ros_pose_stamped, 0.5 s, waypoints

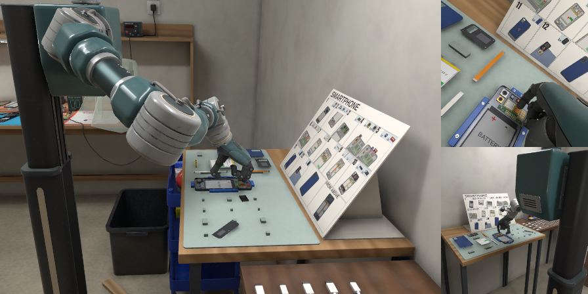R 422 -56 880, -17 13 -98, 98 11 -16, 40, tips 15 11 114, 14 88 118, 7 44 74, -10 40 66, -22 40 59. Base. Camera 308 -979 1306, 9 94 -33, 100 -8 2
pose: {position: {x: 0.4224, y: -0.0563, z: 0.8801}, orientation: {x: -0.666, y: -0.739, z: 0.010, w: 0.106}}
gripper: {position: 0.0403}
thumb: {thumb_x: 0.0147, thumb_y: 0.0107, thumb_z: 0.1138}
index: {index_x: 0.0141, index_y: 0.0881, index_z: 0.1175}
middle: {middle_x: 0.0065, middle_y: 0.0438, middle_z: 0.0738}
ring: {ring_x: -0.0097, ring_y: 0.0401, ring_z: 0.0655}
little: {little_x: -0.0217, little_y: 0.0395, little_z: 0.0592}
base: {forward: 0.0000, left: 0.0000, turn_left: 0.000}

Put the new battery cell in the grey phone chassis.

pose: {position: {x: 0.4152, y: 0.0223, z: 0.8812}, orientation: {x: -0.348, y: -0.934, z: 0.014, w: 0.076}}
gripper: {position: 0.0386}
thumb: {thumb_x: 0.0144, thumb_y: 0.0104, thumb_z: 0.1141}
index: {index_x: 0.0151, index_y: 0.0837, index_z: 0.1150}
middle: {middle_x: 0.0065, middle_y: 0.0438, middle_z: 0.0734}
ring: {ring_x: -0.0098, ring_y: 0.0401, ring_z: 0.0650}
little: {little_x: -0.0215, little_y: 0.0395, little_z: 0.0592}
base: {forward: 0.0000, left: -0.0001, turn_left: 0.000}
